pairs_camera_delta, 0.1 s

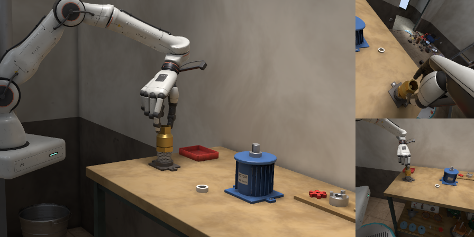R -47 24 2073, 1 98 18, -50 16 -85, 34, tips 21 28 177, 21 105 178, 9 62 105, -14 57 94, -30 55 84. Base. Camera 585, 2 -98 -20

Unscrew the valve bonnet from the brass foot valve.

position x=-1 y=+3 z=+1 rotation rx=+0.5 ry=+25.0 rz=+5.7 grip=-1 thumb thumb_x=+0 thumb_y=+1 thumb_z=+0 index index_x=+0 index_y=-2 index_z=+0 middle middle_x=+0 middle_y=+0 middle_z=+0 ring ring_x=+0 ring_y=+0 ring_z=+0 little little_x=+0 little_y=+0 little_z=-1 | base forward=+0 left=+0 turn_left=+0.0
